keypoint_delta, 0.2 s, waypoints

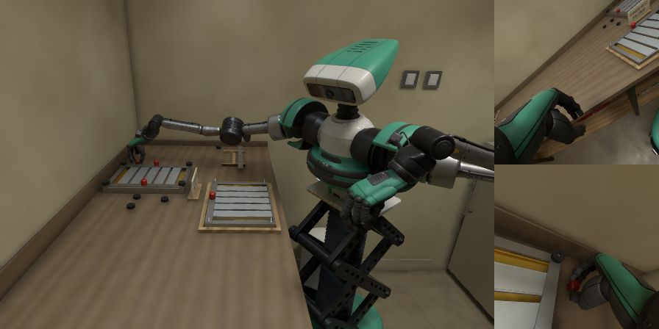R -485 549 1339, -1 100 0, -95 -1 32, 14, tips 15 31 124, 24 59 125, 6 61 126, -10 43 56, -22 42 51. L 258 378 592, 1 100 1, 100 -1 5, 16, tips 15 -31 125, 23 -61 126, 7 -62 126, -10 -40 66, -21 -39 59. Base. Camera 573, 1 38 93, 100 -3 0

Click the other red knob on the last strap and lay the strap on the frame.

R500499500486501504513501495t500512496i499494498m500494497r500500500l500500500 L500500500504500500495500500t500500500m500500500r500500500l500500499 B500500500
